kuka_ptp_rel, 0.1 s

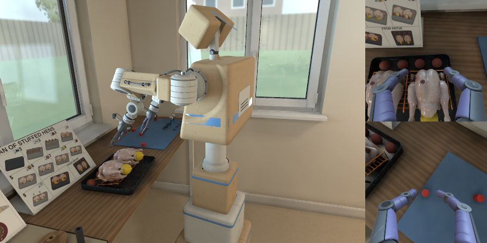R joints 49 15 -23 59 -69 -45 132, 558 -178 114, 36 34 -86, 69 -73 0, 39, tips 0 -28 146, 0 28 146. L joints 94 -4 -120 75 -64 -22 -86, 527 101 153, 54 12 -83, 22 -98 0, 76, tips 0 47 146, 0 -46 146. Torso joints 587. Base. Camera -345 1006 659, 44 -84 -32, -89 -45 -3

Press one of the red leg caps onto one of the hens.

R: PTP_REL {A1 -0.65, A2 -0.10, A3 -0.67, A4 -1.15, A5 2.32, A6 0.80, A7 -2.07}
L: GRIP(76.5)
